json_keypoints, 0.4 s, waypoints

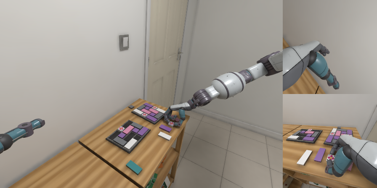R 489 -379 12, 18 51 -84, 94 -33 0, 13, tips 24 33 134, 26 80 136, 9 54 89. L 814 227 384, 36 -93 -9, -93 -37 8, 119, tips 21 13 152, 30 -130 154, 6 -130 154. Camera 455 361 596, 27 -85 -46, -95 -31 2
{"right": {"points": [466.7, -440.6, 113.2, 473.0, -373.8, 12.3, 504.2, -384.9, 12.3], "thumb": [24.2, 33.3, 133.6], "index": [26.0, 80.1, 135.6], "middle": [8.8, 53.8, 88.9]}, "left": {"points": [771.0, 338.4, 394.8, 749.8, 201.5, 388.9, 878.7, 252.6, 378.1], "thumb": [21.4, 13.5, 151.9], "index": [29.9, -129.6, 153.6], "middle": [5.8, -130.1, 154.5]}}

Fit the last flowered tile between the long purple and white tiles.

{"right": {"points": [499.1, -409.2, 143.2, 510.9, -344.5, 42.3, 529.8, -351.1, 42.3], "thumb": [24.3, 39.0, 131.3], "index": [27.0, 73.8, 133.3], "middle": [8.8, 54.1, 83.5]}, "left": {"points": [770.8, 338.9, 393.9, 749.6, 202.0, 388.1, 878.5, 253.0, 377.5], "thumb": [21.3, 13.5, 151.9]}}
